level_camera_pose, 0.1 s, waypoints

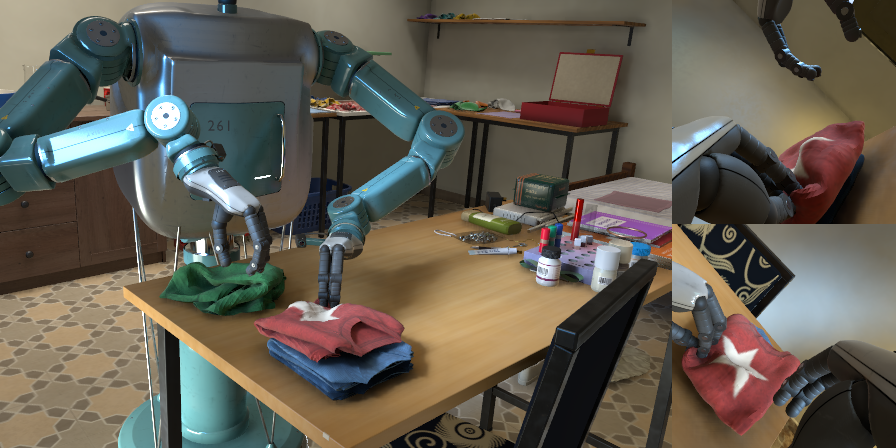R -123 312 863, 7 100 -6, 80 -9 -59, 45, tips 15 17 124, 21 77 126, 4 77 125. L 6 393 910, -5 76 -64, 6 64 76, 0, tips 10 -48 121, 22 -54 125, 4 -55 125. Base. Camera 440, 1 28 96, 100 -4 0
R469578466507600494580491441045t500500500i500500500m500500500 L502598478495576436506564576000t500500500i500500500m500500500 B500500500

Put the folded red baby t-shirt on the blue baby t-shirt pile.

R469578466508600494580490441045 L504598475493576436508564576000t508480489i498518491m500509495
